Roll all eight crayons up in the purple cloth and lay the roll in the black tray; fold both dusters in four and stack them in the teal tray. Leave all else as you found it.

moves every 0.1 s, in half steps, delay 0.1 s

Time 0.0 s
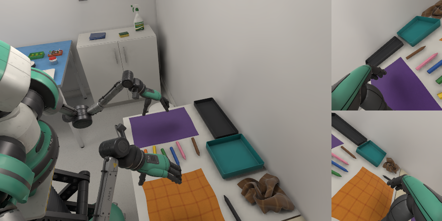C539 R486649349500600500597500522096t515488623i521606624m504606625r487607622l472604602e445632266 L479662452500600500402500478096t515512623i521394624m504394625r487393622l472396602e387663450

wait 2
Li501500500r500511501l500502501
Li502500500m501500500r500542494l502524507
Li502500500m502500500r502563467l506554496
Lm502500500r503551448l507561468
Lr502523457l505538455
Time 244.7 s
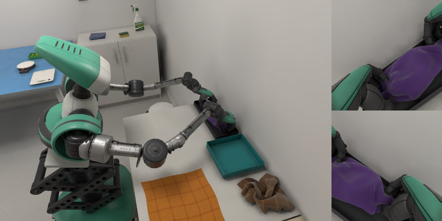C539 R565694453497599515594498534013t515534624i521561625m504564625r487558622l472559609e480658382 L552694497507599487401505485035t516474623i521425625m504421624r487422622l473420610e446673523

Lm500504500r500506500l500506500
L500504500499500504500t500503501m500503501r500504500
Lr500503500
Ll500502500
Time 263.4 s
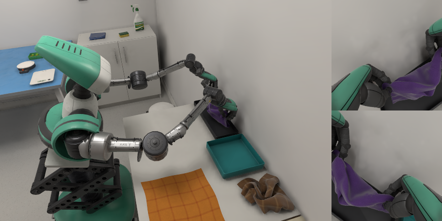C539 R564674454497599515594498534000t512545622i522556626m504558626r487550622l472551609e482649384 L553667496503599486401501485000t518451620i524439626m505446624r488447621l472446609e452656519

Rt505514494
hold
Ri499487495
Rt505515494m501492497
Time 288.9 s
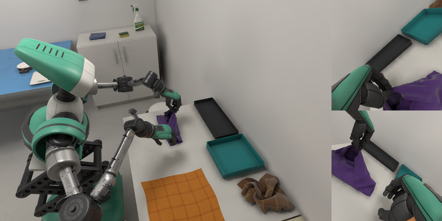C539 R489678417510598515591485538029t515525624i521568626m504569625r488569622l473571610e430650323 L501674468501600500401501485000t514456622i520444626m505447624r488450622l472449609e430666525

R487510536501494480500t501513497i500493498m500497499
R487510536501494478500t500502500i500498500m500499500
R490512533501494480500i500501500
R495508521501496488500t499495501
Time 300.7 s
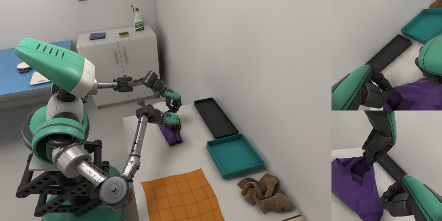C539 R498680438513599507587486547000t514543624i522552626m504550625r488550622l472553609e451658343 L501674468501600500401501485000t514456622i520444626m505447624r488450622l472449609e430666525

R485508503497504505500t500487501i500511501m500509500r499514501l499511501 L496508493
R485508503497504505500t500481500i501520501m500522502r500517500l500518500 L494506492
R485508503497504505500t500483500i499517500m500516500r501511499 L493506494
R485508503496504507500i499509499r501508499l501509499 L493506494
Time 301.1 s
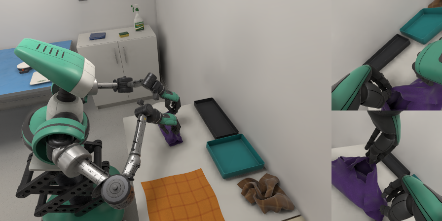C539 R495683438508600504589491544022t514529624i523566627m504565627r487565622l472567610e451658344 L500676466501600500401501485000t514456622i520444626m505447624r488450622l472449609e430667524

R487508503496504507500t501497501i498501499m500502499 L495506495
R487510501497504505500t501499501 L496506493
R487510501499504506500 L494506492
R485508501499504506500 L494506492
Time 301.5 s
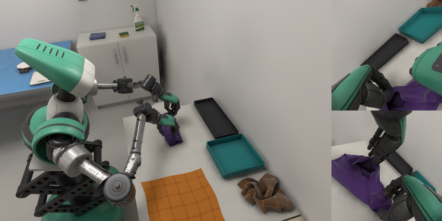C539 R492685439503600501591496542032t515523625i521570626m504570625r488571622l472573609e453659346 L499677465501600500401501485000t514456622i520444626m505447624r488450622l472449609e430668524

R487510503496504507500 L495506495
R489514504496502507500 L495506495e500498502
R491518502 L497504497
R494520499
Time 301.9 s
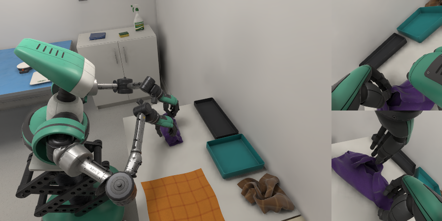C539 R489687439499600500592501540032t515523625i521570626m504570625r488571622l472573609e453659347 L498679464501600500401501485000t514456622i520444626m505447624r488450622l472449609e430668524

R496522499
R498522500
R498520500 L500500500
R498516500
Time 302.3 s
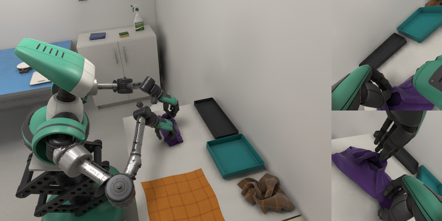C539 R489693439498600499592502540032t515523625i521569626m504570625r488571622l472573609e452661347 L498679464501600500401501485000t514456622i520444626m505447624r488450622l472449609e429668524

R500514500i500502500
R500512500
Ri501502500m500501500
R498504500
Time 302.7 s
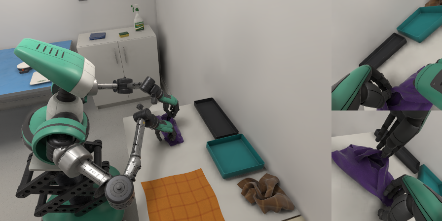C539 R488695439499600500592501540032t515523625i521570625m504570625r488571622l472573609e452662346 L498679464501600500401501485000t514456622i520444626m505447624r488450622l472449609e429668524

hold
hold
hold
hold
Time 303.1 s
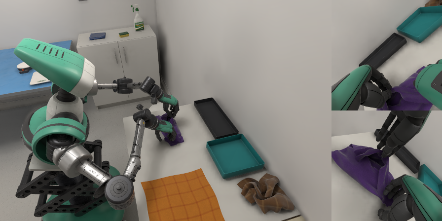C539 R488695439499600500592501540032t515523625i521571625m504570625r488571622l472573609e452663346 L498679464501600500401501485000t514456622i520444626m505447624r488450622l472449609e429668524

hold
Ri499500500m500501501
hold
hold
Rm500501500
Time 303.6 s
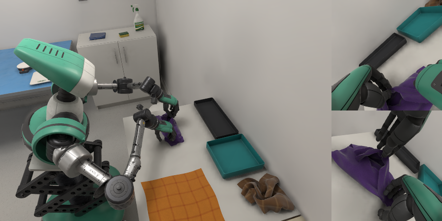C539 R488695439499600500592501540033t515523625i521571625m504571626r488571622l472573609e452663346 L498679464501600500401501485000t514456622i520444626m505447624r488450622l472449609e430668524

hold
hold
hold
R492500498500500498500 L497500497
R485502494501500496500i501500500 L493502494
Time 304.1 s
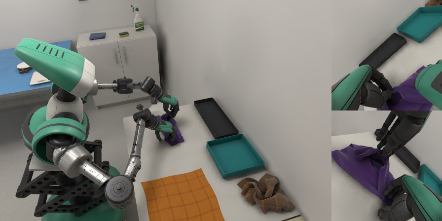C539 R488695439499600500592502540033t515523625i521571625m504571626r488571622l472573609e452663346 L498679464501600500401501485000t514456622i520444626m505447624r488450622l472449609e430668524

R483502492501500496500 L489502493
R483502492503502497500m500499500 L489500493
R483502494503500497500 L491502494
R483502494501500496500 L493502494
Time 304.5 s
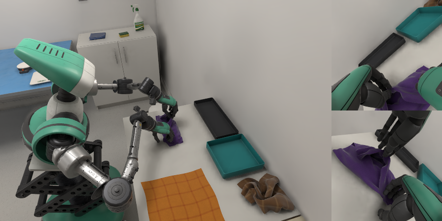C539 R485696437501600501592498539033t515523625i521571625m504571626r488571622l472573609e450663344 L496679463501600500401501485000t514456622i520444626m505447624r488450622l472449609e429669524

R483504494501500496500i499499500e493494488 L493502494
R485506494501500496500t500499500 L492502492
R489506495
Rt500496500
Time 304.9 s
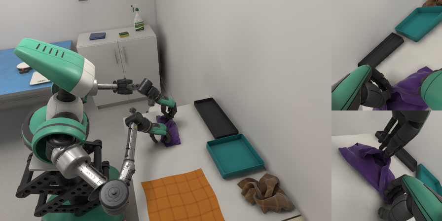C539 R482696436505600502592495539029t515526624i521571626m504571626r488571622l472573609e448662341 L495680461501600500401501485000t514456622i520444626m505447624r488450622l472449609e429669523

hold
Rt499493501
hold
Rt499492501
Rt499492501m500500499
hold
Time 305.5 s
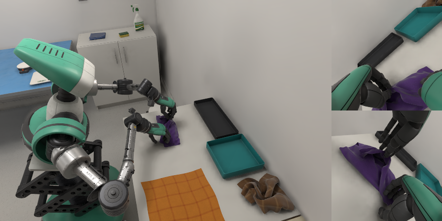C539 R482696436505600502592494539029t515526624i521570625m504571626r488571622l472573609e448662341 L494680461501600500401501485000t514456622i520444626m505447624r488450622l472449609e429669523

R500502500500498500500t499493502i501499500
R502488500500492498500
R508478502503484497500t500499501i500498500m500498501r500498500l500498500
R519482505503482497500t501507498i500497499m500499500r500494500l500494500
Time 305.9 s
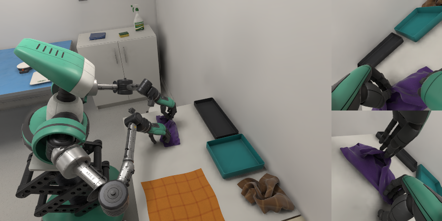C539 R482695436505600502591495541034t515521625i521570625m504570625r488571622l472573609e448662340 L495680461501600500401501485000t514456622i520444626m505447624r488450622l472449609e429669523

R530492505500482500500t502516497i499493499m500497500r500493500l500493500
R533498508500482500500t500503499i500500501m500499500r500501500l500501500
R529500507500484500500i500502501l500503500
R518508504500490500500
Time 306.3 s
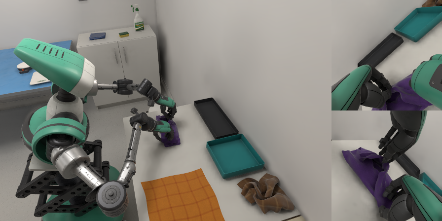C539 R487693438506600504584493554022t516530623i521565625m504568625r488565622l472567609e447661340 L495680461501600500401501485000t514456622i520444626m505447624r488450622l472449609e429669523

R506512501t500498501
R500514500
R498512500
hold
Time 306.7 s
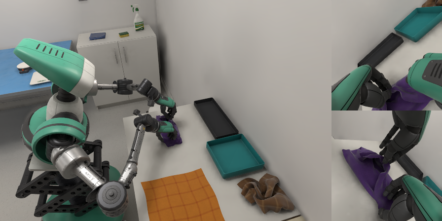C539 R490694438506600504581493558028t515525624i521568626m504568625r488569622l472570609e447661340 L494680461501600500401501485000t514456622i520444626m505447624r488450622l472449609e429669523

R500506500500500500500
Rm500502501
Ri500501499
hold
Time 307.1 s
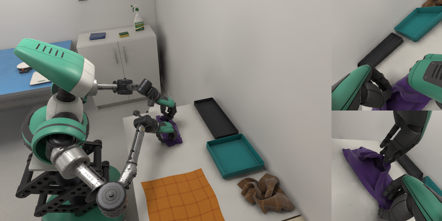C539 R490695438506600504581492558027t515525625i521568626m504567625r488569622l472570609e447662339 L494680461501600500401501485000t514456622i520444626m505447624r488450622l472449609e429669523

Rm500502501
hold
Ri500500501
Rm500502501
hold
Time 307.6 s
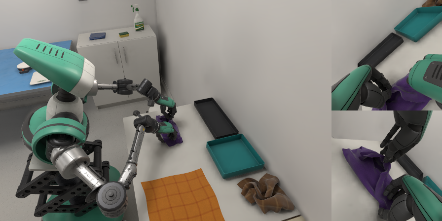C539 R490695438507600504581492558028t515525625i521568625m504568625r488569622l472570609e447662339 L494680461501600500401501485000t514456622i520444626m505447624r488450622l472449609e429669523

hold
hold
hold
Rm500501500
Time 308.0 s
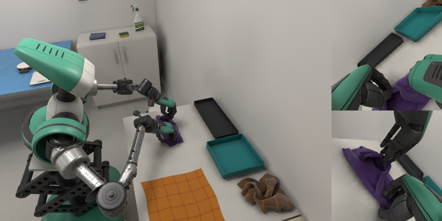C539 R490695438506600504581492558028t515525625i521568626m504569626r488569622l472570609e447662339 L494680461501600500401501485000t514456622i520444626m505447624r488450622l472449609e429669523

hold
hold
Rm499501500
Rm499500499
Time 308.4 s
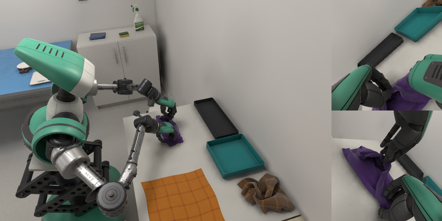C539 R490695438506600504581493558029t515525625i521568626m504569626r488569622l472570609e447662339 L494680461501600500401501485000t514456622i520444626m505447624r488450622l472449609e429669523

Rt500500499
hold
Rm501500500
hold
R500498500497500503500i500498499m501501500r500497500l500498500
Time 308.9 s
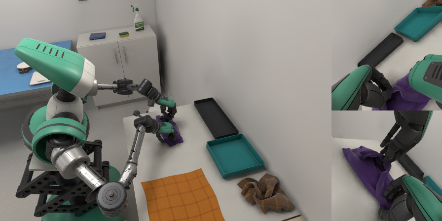C539 R490696438506600504581493558028t515525624i521568626m503569625r488569622l472570609e447662339 L495680461501600500401501485000t514456622i520444626m505447624r488450622l472449609e429669523

R500498500496500507500t500504500i500496499m500499500r500494500l500495500
Rt501509499i500494499m500498500
Rt501512498i500493499m500497500
Rm500497500r500497500l500497500
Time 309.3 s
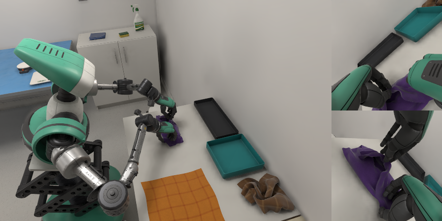C539 R490695438503600502582496558022t515529623i521564625m504568625r488564622l472566609e448661340 L495680461501600500401501485000t514456622i520444626m505447624r488450622l472449609e429669523

Rt500503500r500497500l500496500
Rt499497501i500500501r500496500
Rt499495501m500499500l500497500
Rr500497500l500498500
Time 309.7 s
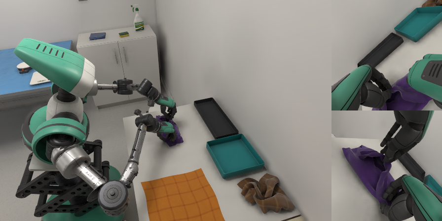C539 R490695438503600502582496558012t516536623i521560624m504565625r488561622l472562609e448662340 L495680461501600500401501485000t514456622i520444626m505447624r488450622l472449609e429669523

Rt500492502i500507501m500503501r500509500l500508500
Rt500495501i500506500m500502500r500508500l500508500
R498498500t500496501m500501500
R497498497t500501500i500499500m500498500r500499500l500499500
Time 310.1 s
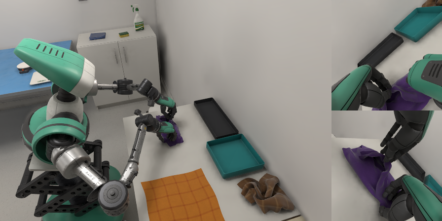C539 R490695438503600503582496558020t515529624i521564626m504566625r488563622l472565609e448662340 L495680461501600500401501485000t514456622i520444626m505447624r488450622l472449609e429669523

Rt500503500i500499500m500501500
R498500500t501511498i500495499m500499500r500495500l500495500
R498500500t502521493i500490497m500496498r500496500l500496500
R496500499t503526490i499487496m500493498
